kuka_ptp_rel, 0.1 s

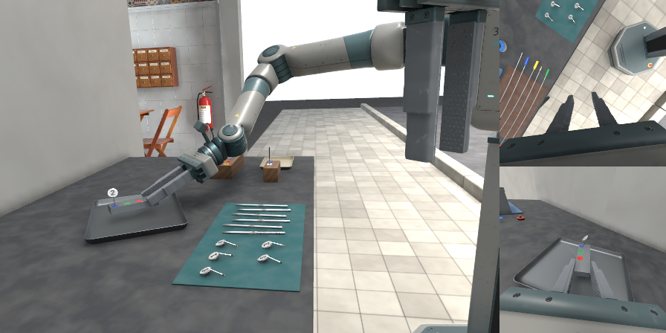R joints 82 78 -118 100 -16 -32 -65, 680 -607 44, 89 -16 -42, -18 -98 0, 36. L joints 102 16 -89 74 -80 97 -40, 687 54 251, -1 1 -100, -99 15 1, 44. Torso joints 666. Camera 1046 198 322, -63 -74 -24, -75 66 -4

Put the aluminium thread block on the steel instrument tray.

R: PTP_REL {A1 -0.63, A2 -0.29, A3 0.17, A4 -0.37, A5 -0.76, A6 -0.09, A7 0.83}
R: GRIP(26.1)
